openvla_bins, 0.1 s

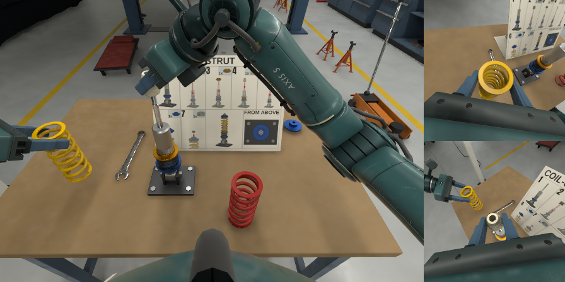R -116 -110 387, -66 24 71, 45 -63 64, 33. L -355 -7 461, 39 0 92, 86 36 -36, 64. Base. Head 0 45. Camera 521, 0 -71 -71

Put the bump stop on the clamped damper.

129 139 139 128 128 128 0 128 128 128 128 128 128 126 128 128 128 128 128
